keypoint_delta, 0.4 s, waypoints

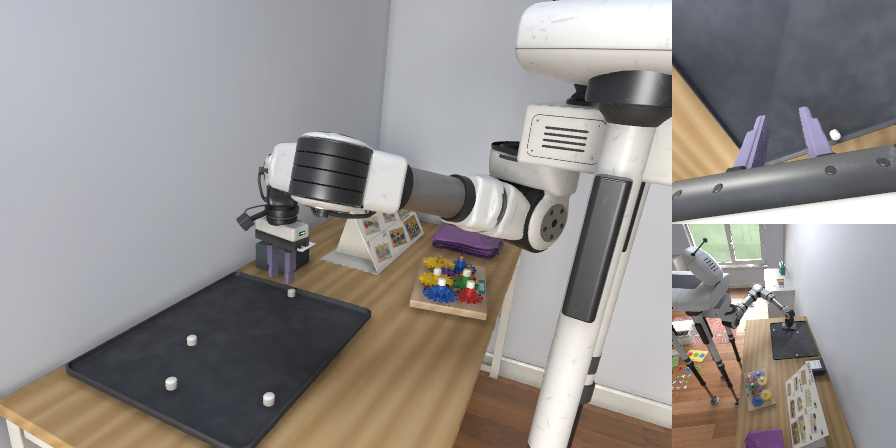R -95 420 901, 1 100 0, -78 1 62, 36. Base. Camera 553, 2 32 95, 100 -5 0

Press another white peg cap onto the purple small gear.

R362515437498500499498500499
